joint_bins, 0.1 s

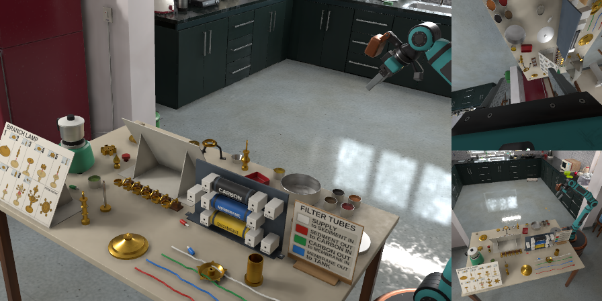R joints 24 -21 78 2 89 -2, 422 -151 604, 53 -20 -83, 35 93 0, 85. Base. Camera 485 1583 1173, 22 -86 -46, -96 -28 5

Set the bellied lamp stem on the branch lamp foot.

129 133 129 128 126 128 183 128 128 128
